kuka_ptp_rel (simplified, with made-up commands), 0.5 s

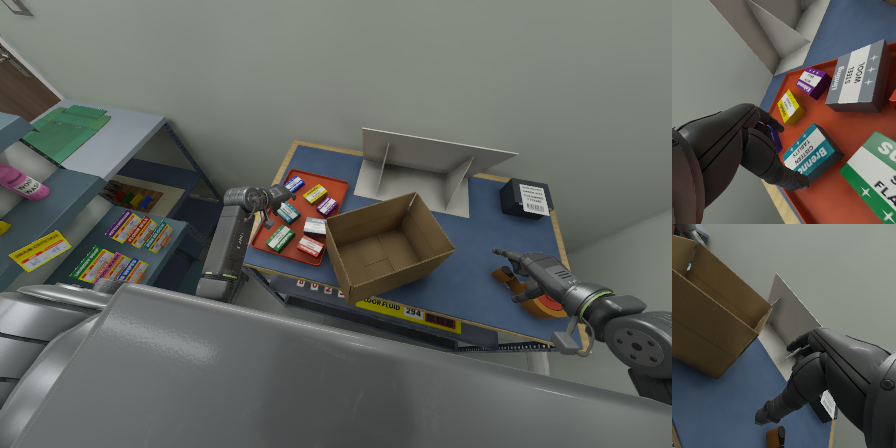R joints -51 46 37 143 63 -46 -9, 331 -302 1095, 23 11 -97, 88 41 26, 61, tips 12 -11 103, 13 89 103, 5 37 62, -8 34 55, -18 33 50. L joints 3 13 6 95 -147 59 135, 512 269 917, 19 11 -98, -84 54 -10, 46, tips 13 0 105, 13 -79 106, 5 -37 63, -8 -34 56, -17 -33 50. Torso joints 903. Base. Head 12 60. Camera 117 13 1556, 49 10 -87, 20 -98 0

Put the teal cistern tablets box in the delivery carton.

L: PTP_REL {A1 0.16, A2 -0.70, A3 -0.54, A4 -5.79, A5 1.33, A6 -4.91, A7 -3.61}
L: GRIP(39.3)
L: SET_thumb({thumb_x 0.1, thumb_y -5.1, thumb_z 0.0})
L: SET_index({index_x 0.0, index_y 5.3, index_z 0.0})
